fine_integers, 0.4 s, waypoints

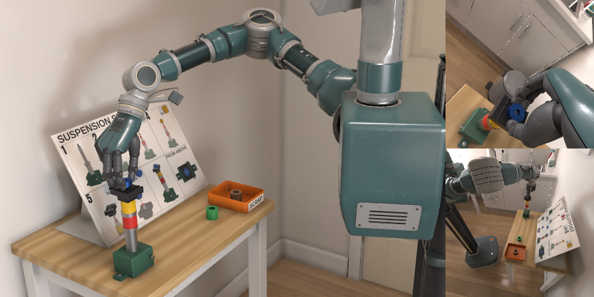R 555 -69 979, 0 -2 -100, 32 95 -2, 21, tips 16 30 124, 23 66 125, 7 65 125, -10 42 56, -22 41 51. Base. Camera 137 979 1469, 18 -92 -36, -98 -18 -3
55528,-6909,97918,5056,30953,-298,2056,1595,2993,12381,2345,6594,12527,663,6505,12493,-1030,4183,5643,-2170,4118,5142,0,0,0

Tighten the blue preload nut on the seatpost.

55767,-6821,98082,13591,28208,-141,608,1641,4161,12070,2232,6016,12388,636,6013,12329,-1023,4327,5576,-2151,4177,5073,11,-8,-2
